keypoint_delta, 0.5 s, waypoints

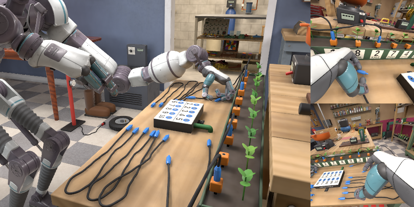R -146 215 664, 39 77 51, 81 -1 -59, 50, tips 22 10 154, 21 106 154, 9 55 93. L 256 408 1061, -19 76 -62, -96 0 30, 17, tips 25 -32 134, 26 -84 135, 9 -55 94. Base. Camera 409, 0 37 93, 100 0 0

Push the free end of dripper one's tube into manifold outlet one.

R500500500497500503504500497t500500500m500500500 L492501500535500487522499502t499496500i500507500m500500499
